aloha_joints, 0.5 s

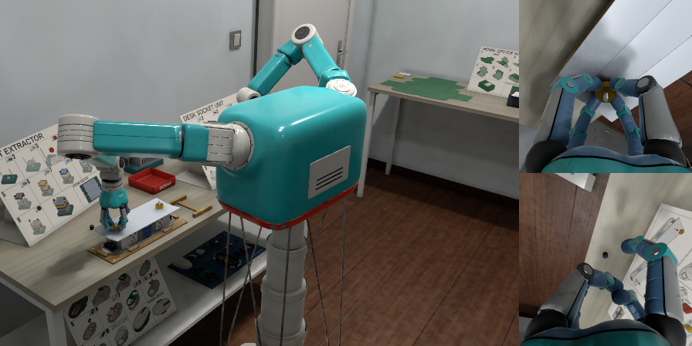R joints 110 57 -123 122 98 -48 94, 377 -222 146, 0 0 -100, 94 -34 0, 0, tips 0 18 98, 33 0 123, 0 19 87, -33 0 123. L joints 79 78 -104 117 -96 57 -30, 377 354 80, -1 0 -100, 8 -100 0, 19, tips 0 16 122, 15 0 121, 0 -16 122, -17 0 122. Torso joints 485. Base. Camera -849 1152 912, 59 -70 -41, -75 -66 4
[1.386, 1.354, -1.815, 2.037, -1.671, 0.998, -0.531, 0.15, 0.000, 0.016, 0.122, 0.015, 0.000, 0.121, 0.000, -0.016, 0.122, -0.017, 0.000, 0.122, 1.926, 0.988, -2.149, 2.122, 1.705, -0.846, 1.648, 0.00, 0.000, 0.018, 0.098, 0.033, 0.000, 0.123, 0.000, 0.019, 0.087, -0.033, 0.000, 0.123, 0.485, 0.000, 0.000, 0.000]

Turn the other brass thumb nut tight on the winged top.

[1.412, 1.355, -1.843, 2.041, -1.666, 0.991, -1.715, 0.03, 0.000, -0.003, 0.109, -0.013, 0.000, 0.101, 0.000, 0.015, 0.100, 0.014, 0.000, 0.100, 1.929, 0.990, -2.148, 2.125, 1.707, -0.848, 1.648, 0.00, 0.000, 0.022, 0.090, 0.034, 0.000, 0.123, 0.000, 0.020, 0.091, -0.034, 0.000, 0.123, 0.484, 0.000, 0.000, 0.000]
